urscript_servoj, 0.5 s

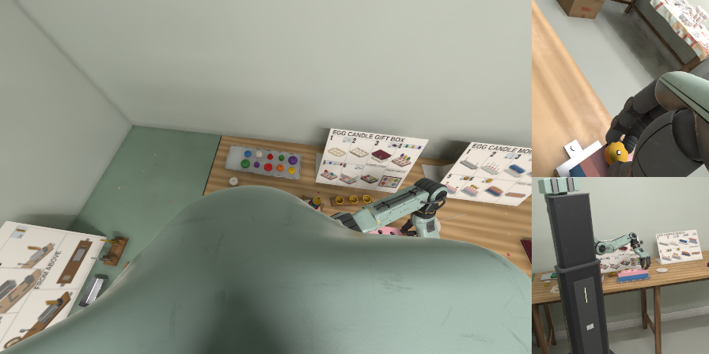R joints 81 35 62 -37 -98 88, 57 -630 900, 0 0 -100, -99 -11 0, 15, tips 12 38 147, 32 72 149, 8 73 150, -13 50 69. Torso joints 725. Base. Camera 90 -15 1684, 43 -10 -90, -23 -97 0
servoj([1.4094, 0.6029, 1.0902, -0.6493, -1.7020, 1.5415])
rq_move(221)
set_thumb([0.012, 0.038, 0.147])
set_index([0.032, 0.072, 0.149])
set_middle([0.008, 0.073, 0.150])
set_ring([-0.013, 0.050, 0.069])
set_torso([0.725])
set_base([0.000, 0.000, 0.0000])

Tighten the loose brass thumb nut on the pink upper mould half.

servoj([1.4114, 0.7225, 0.8717, -0.6219, -1.7846, 1.8147])
rq_move(255)
set_thumb([0.030, 0.064, 0.138])
set_index([0.029, 0.061, 0.145])
set_middle([0.007, 0.058, 0.143])
set_ring([-0.013, 0.052, 0.068])
set_base([0.000, 0.000, 0.0001])
